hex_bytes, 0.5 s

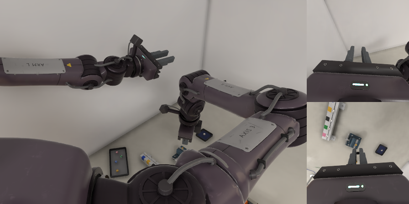R 109 655 666, 0 97 22, 27 -21 94, 9. L 41 363 758, 77 10 63, 57 31 -76, 22. Camera 763, -1 59 81, 100 2 0

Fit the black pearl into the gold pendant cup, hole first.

7FA7AB93B7BD79A7A3FFF800800800800800800CC5
